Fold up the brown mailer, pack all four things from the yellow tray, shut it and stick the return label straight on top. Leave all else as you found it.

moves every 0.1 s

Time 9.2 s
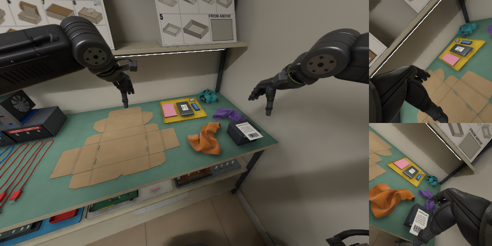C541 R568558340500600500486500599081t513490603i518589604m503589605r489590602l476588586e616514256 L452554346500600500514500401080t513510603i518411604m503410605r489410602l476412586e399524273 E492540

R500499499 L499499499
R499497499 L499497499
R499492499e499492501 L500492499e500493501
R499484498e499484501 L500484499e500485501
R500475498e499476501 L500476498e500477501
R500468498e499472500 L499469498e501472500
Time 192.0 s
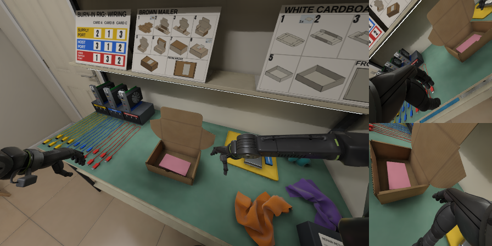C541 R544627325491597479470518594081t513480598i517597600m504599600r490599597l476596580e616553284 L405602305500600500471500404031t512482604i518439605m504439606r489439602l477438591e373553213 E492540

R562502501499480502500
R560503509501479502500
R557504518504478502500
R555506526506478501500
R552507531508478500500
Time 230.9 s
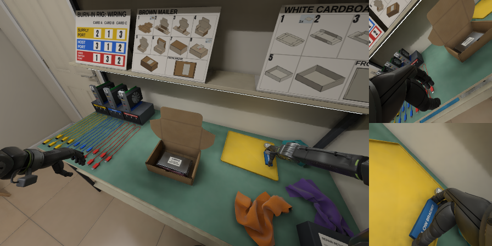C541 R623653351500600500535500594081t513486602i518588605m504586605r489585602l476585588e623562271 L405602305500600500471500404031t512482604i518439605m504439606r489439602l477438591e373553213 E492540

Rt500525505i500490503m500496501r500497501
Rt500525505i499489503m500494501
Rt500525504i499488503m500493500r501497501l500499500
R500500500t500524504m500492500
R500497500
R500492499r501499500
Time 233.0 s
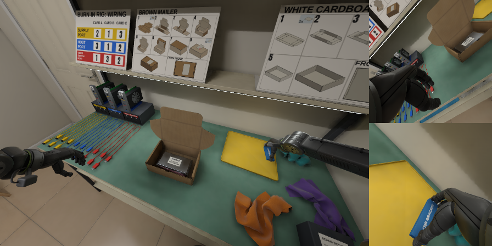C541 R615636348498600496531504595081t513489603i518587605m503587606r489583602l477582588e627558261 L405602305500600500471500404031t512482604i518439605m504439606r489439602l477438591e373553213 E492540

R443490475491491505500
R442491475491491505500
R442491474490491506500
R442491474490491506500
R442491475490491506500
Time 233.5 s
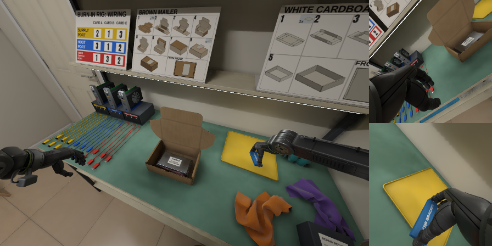C541 R591632337492598483518519597081t513489603i518587605m503587606r489583602l477582588e627558261 L405602305500600500471500404031t512482604i518439605m504439606r489439602l477438591e373553213 E492540

R441491475491491506500e495496517
R441491475491491505500e494495520
R441492476491492505500e491494525
R441493478492492505500
R439493483493494504500
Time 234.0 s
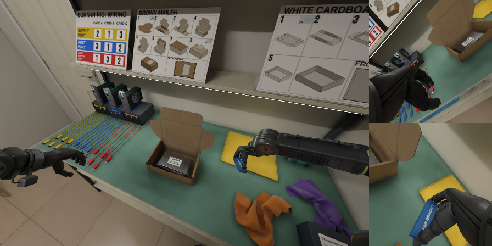C541 R567629327489595470505531595081t512489603i518587605m503587606r489583602l477582588e624557269 L405602305500600500471500404031t512482604i518439605m504439606r489439602l477438591e373553213 E492540

R438493488495495503500
R437494495498497501500
R436496501500499500500e464497553
R437497508503501499500e457496554
R438497512504502498500e452497552
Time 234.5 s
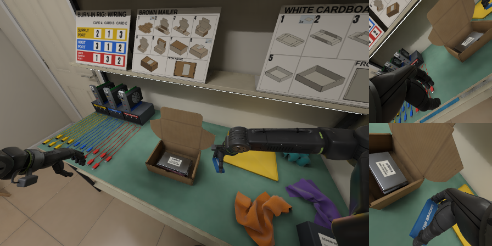C541 R540627326489593466501534594081t512489603i518587605m503587606r489583602l477582588e612555289 L405602305500600500471500404031t512482604i518439605m504439606r489439602l477438591e373553213 E492540

R438498514505503497500e448498549
R438498514506503497500e443500545
R438498515507504497500e439500541
R438498515507504497500e434491536
R439498515506504497500e429484531
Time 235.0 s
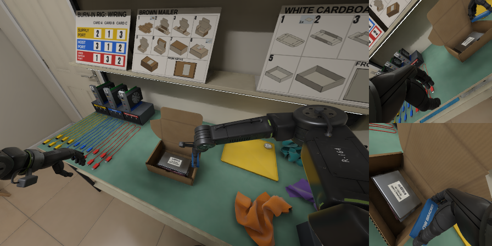C541 R515627333492596474507527596081t512489603i518587605m503587606r489583602l477582588e588554307 L405602305500600500471500404031t512482604i518439605m504439606r489439602l477438591e373553213 E492540

R439497516506503497500e426483525
R439498516506503497500e425483518
R439497516507503497500t501522504i498488503m500492500r501498500e424487512
R440498516507503497500e426494506
R444497515507503497500e434500501
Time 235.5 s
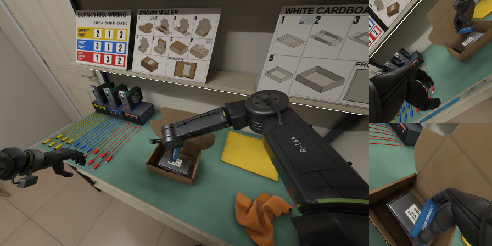C541 R487626341497598483513517598081t513489603i517587605m503587605r489582602l477582588e557548315 L405602305500600500471500404031t512482604i518439605m504439606r489439602l477438591e374553213 E492540

R460498510
hold
R494499501
hold
Rt500522504i499489503r501498500
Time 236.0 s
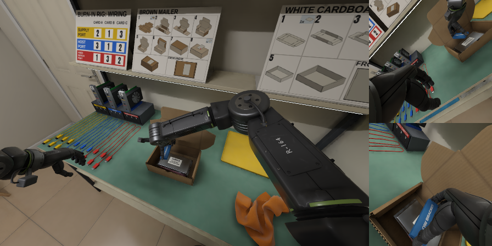C541 R479625343498599486515514598081t513489603i517587605m503587605r489582602l477582588e546548315 L406602305500600500471500404031t512482604i518439605m504439606r489439602l477438591e374553213 E492540

hold
hold
hold
R503499499
hold
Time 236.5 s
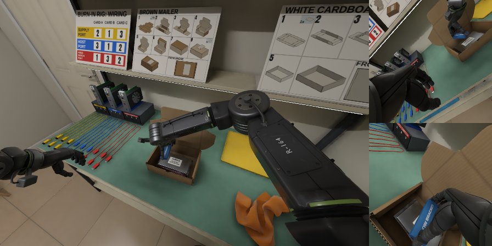C541 R479626343498599486514514598081t513489603i517587605m503587605r489582602l477582588e546549315 L405602305500600500471500404031t512482604i518439605m504439606r489439602l477438591e374553213 E492540

hold
Rt499522504r502497501
hold
hold
R502514503507501499500r501499500
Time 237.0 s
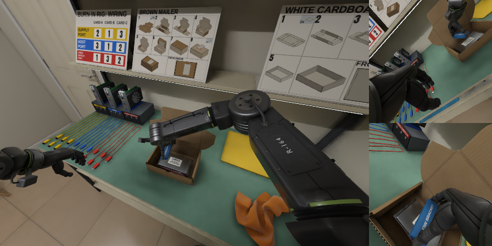C541 R479625343498599486514514598081t513489603i518587605m503586605r489582603l477582588e546548315 L405602305500600500471500404031t512482604i518439605m504439606r489439602l477438591e374553213 E492540

R503529506513501498500
R503541505513500498500
R503543503509500499500
R502538500e488524498
R502530499
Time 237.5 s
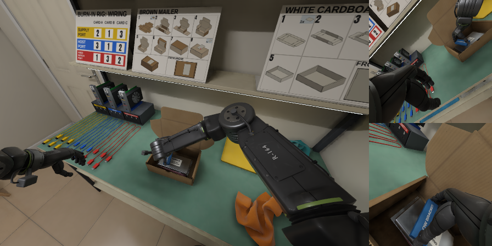C541 R480641345500600499515501599081t512489603i518587605m503587605r489582602l477582588e542558314 L406602305500600500471500404031t512482604i518439605m504439606r489439602l477438591e374553213 E492540

R501518499
hold
hold
hold
hold
Rt500511503i499495502m500496501
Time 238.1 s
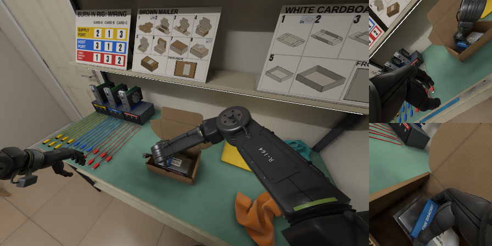C541 R480645345500600500515500599081t512489603i518587605m503587605r489582602l477582588e541560314 L405602305500600500471500404031t512482604i518439605m504439606r489439602l477438591e374553213 E492540

Rt500499500i500501500m500499500r500500501
Rm500501500r500501500l500501500
Rt500499500i500501500m500502500r500502500
Rt500498499i500502499m500503500r500503500
Rt500497498i500503499m500503499r500504500l501502499
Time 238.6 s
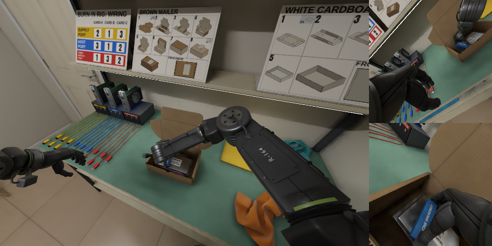C541 R480645345500600500515500599081t512486602i518588605m503589605r489584603l477583588e541560314 L406602305500600500471500404031t512482604i518439605m504439606r489439602l477438591e374553213 E492540

Rt500495497i500507496m500507496r500510497l500505498
Rt500497498m500506497r500511496l500506497
Ri500505497l500507496
hold
Rr501501499
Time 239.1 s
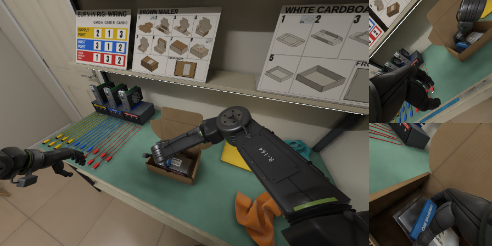C541 R480645345500600500515500599081t512482600i517592603m503596602r489596599l477590584e541560314 L405602305500600500471500404031t512482604i518439605m504439606r489439602l477438591e374553213 E492540

Rl499503498
Rt501501500l499503498
hold
hold
hold
R501491499i500503498
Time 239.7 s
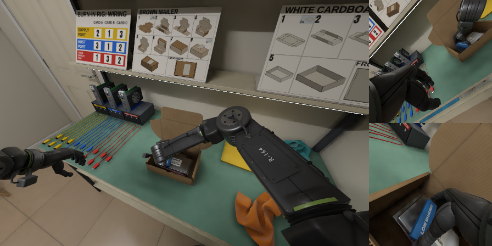C541 R480645345500600500515500599081t513483600i517592603m503596602r490596599l476594582e541560314 L405602305500600500471500404031t512482604i518439605m504439606r489439602l477438591e374553213 E492540

R501477498i500503498
R501463497i500503498
R501456497i500504498e507470501
R500462497e505473500
R501476498e503485500
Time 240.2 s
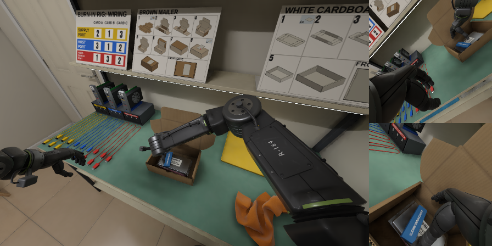C541 R480632345499600500515500599081t513483600i517592603m503596602r490596599l476594582e543552315 L405602305500600500471500404031t512482604i518439605m504439606r489439602l477438591e374553213 E492540

Re501495500
R501496499
hold
hold
R521499493497499501500t500503502i500496502m500496502r500499501l500493505
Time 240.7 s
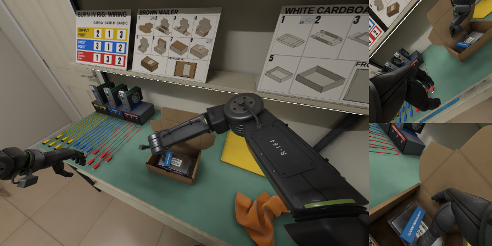C541 R480630344500600500515500599081t513483600i517592603m503596602r490596599l476594582e544550315 L405602305500600500471500404031t512482604i518439605m504439606r489439602l477438591e374553213 E492540

R541498488495497502500t500508504i500489502m500491503r500493504l500489507
R557497484492497503500t500512504i500486502m500487503r500489503l501488507e558488500
R562497482491496504500t500513503m500488502r500488502l501491505e563489496
R563498481491496504500t500510501i501495500m500489500r500489501l500496502e565490491
R563498481491496504500t500504500i500496500m500496500r500494500l500496502e568490485
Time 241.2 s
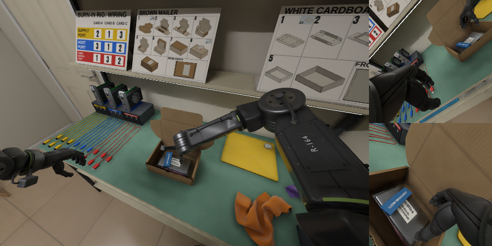C541 R499629339496599490511510599069t513498605i517577605m503580606r490582602l477580590e566546314 L405602305500600500471500404031t512482604i518439605m504439606r489439602l477438591e373553213 E492540

R562498480490496504500t499504500i500497500m500496500r500495500
R562498480490497504500i500499500m500499500r500495500
R563497481490497504500t500512501i500495501m500496500e570505468
R563498481490496503500t500502500i500499500m500498500e569511462
R563498481490496503500t501508500i500495500m500498500e568516455
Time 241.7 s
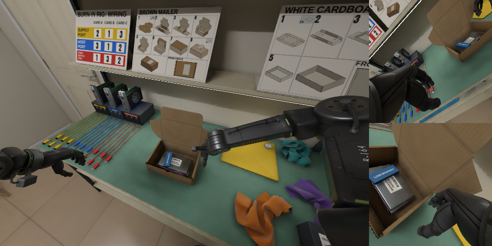C541 R527628330491597476504525597056t513506605i517572606m503575605r490575602l477577591e595546303 L405602305500600500471500404031t512482604i518439605m504439606r489439602l477438591e373553213 E492540

R563499482491496503500t501521497i500489499m500494499
R563499485492497503500t500498500i500503500m500499500e556517446
R564500490493498503500i500506500e548515445
R564501497496500501500
R563501505498502500500
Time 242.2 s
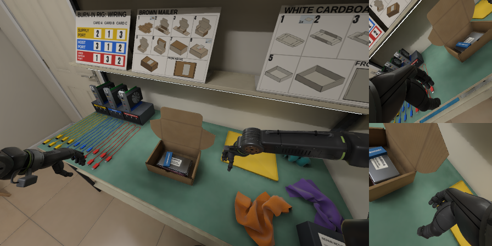C541 R553628326487593466500534594056t513505605i517574606m503574605r490575602l477577591e618552281 L405602305500600500471500404031t512482604i518439605m504439606r489439602l477438591e373553213 E492540

R561503514501504499500
R559504521503505497500
R557505527505506496500
R555505530507507496500
R554505532507508495500
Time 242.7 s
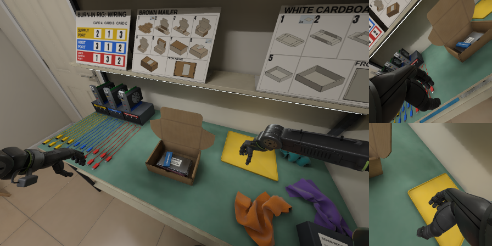C541 R575629334488595471507530595058t513504605i517574605m503574605r490575602l477577591e624555269 L405602305500600500471500404031t512482604i518439605m504439606r489439602l477438591e373553213 E492540

R553506532508508495500
R553506532508508495500
R553506532508507495500
R553505533508507495500
R553505533508508495500
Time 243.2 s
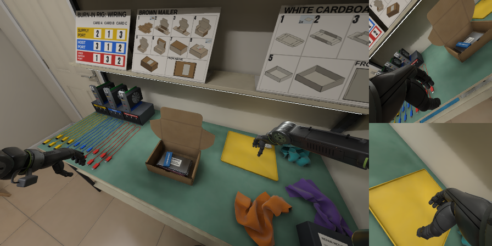C541 R600632350492598483520518596058t513504605i517574605m503574605r490575602l477577591e624556269 L405602305500600500471500404031t512482604i518439605m504439606r489439602l477438591e373553213 E492540

R553505533508508495500
R553505533508508495500
R553505533508508495500
R553505533508508495500
R552505533508508495500e485507526
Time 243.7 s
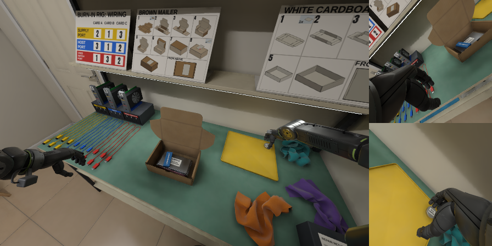C541 R622635364496600493532507595058t513504605i517574605m503574605r490575602l477577591e621558275 L405602305500600500471500404031t512482604i518439605m504439606r489439602l477438591e373553213 E492540

R549505532508507495500e482508528
R535503523506505496500
hold
hold
hold
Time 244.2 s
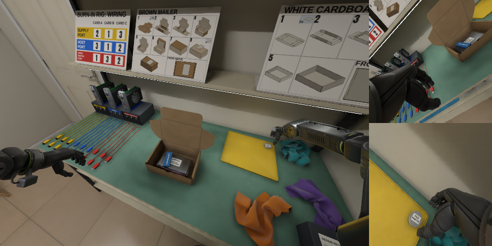C541 R634636371500600499537501593058t513504605i517574605m503574605r490575602l477577591e616560282 L405602305500600500471500404031t512482604i518439605m504439606r489439602l477438591e373553213 E492540

hold
R499500500501500500500
hold
hold
R500499499
R500507500r500497500l500497501
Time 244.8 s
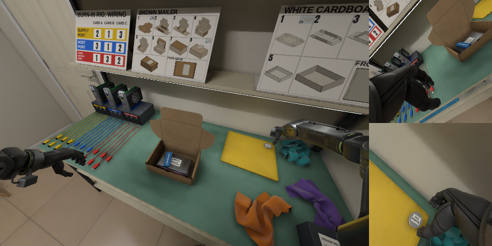C541 R634636372500600500537500593058t513504605i517574605m503574605r490575602l477577591e616560282 L405602305500600500471500404031t512482604i518439605m504439606r489439602l477438591e373553213 E492540

R500522501t500509500i500495500m500497500
R500533502t500500499i500499500m500498500r500498500
R500535502t500506500i500497500m500498500
R501531501t500498500i500501500
R501527500t500499500
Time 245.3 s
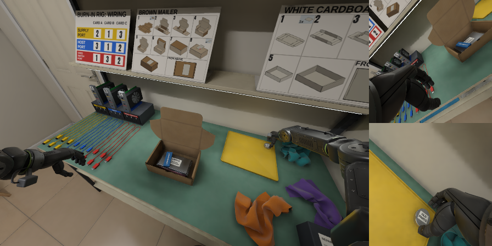C541 R634647372500600500537500593051t513508605i517572606m503572605r490573602l477574592e612567287 L405602305500600500471500404031t512482604i518439605m504439606r489439602l477438591e373553213 E492540

R500520499
hold
hold
hold
R500500499
hold
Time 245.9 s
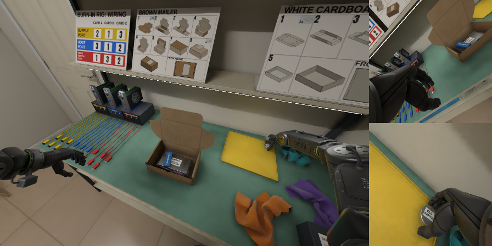C541 R634653373500600500537500593053t512507605i517573606m503572605r490573602l477574592e610571288 L405602305500600500471500404031t512482604i518439605m504439606r489439602l477438591e373553213 E492540

hold
Rt500502500i500498500m500497500r500497500l500498500
Rt500505500i500496500m500495500r500495500l500496500
Ri500496500m500495500
Rt500504500i500495500m500495500r499495500l500497500
Rt500504500i500495500m500495500r499495500l500496500
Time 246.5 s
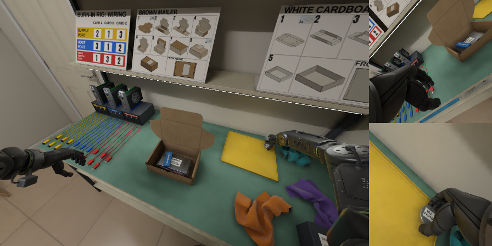C541 R634653373500600500537500593042t513511605i517567606m504566606r489567602l477569592e610571289 L405602305500600500471500404031t512482604i518439605m504439606r489439602l477438591e373553213 E492540

Rt500504500i500495500m500495500r500495500
Rt500500499i500495500m500499500r500495500l500497500
Rt500499500i500494500r500495500l500497500
Rt500505499i500498499m500498499r500495500l500493500
Rt501512499i500497499m500496499
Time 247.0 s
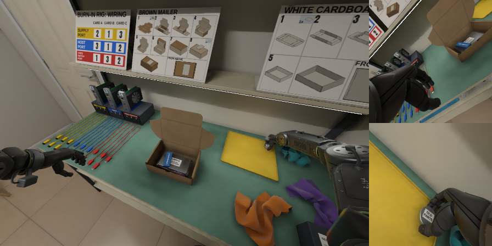C541 R634653373500600500537500593039t512511604i518563605m504563605r489559602l477562592e610571289 L405602305500600500471500404031t512482604i518439605m504439606r489439602l477438591e373553213 E492540

Rt501514498i500497499
Rt501510499
Rt500510499i500495499
Rm500496499
hold
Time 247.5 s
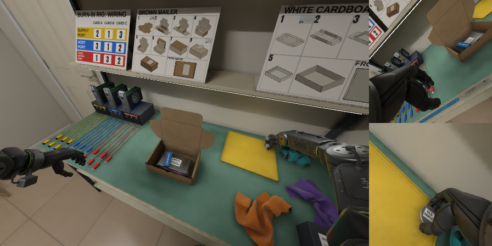C541 R634653373500600500537500593038t513513604i518564605m503564605r489558602l477560592e610571289 L405602305500600500471500404031t512482604i518439605m504439606r489439602l477438591e373553213 E492540

Rt501511499
Rm500495499
Ri500494500
Rt500511498
R498498499t500512498
Ri499493499
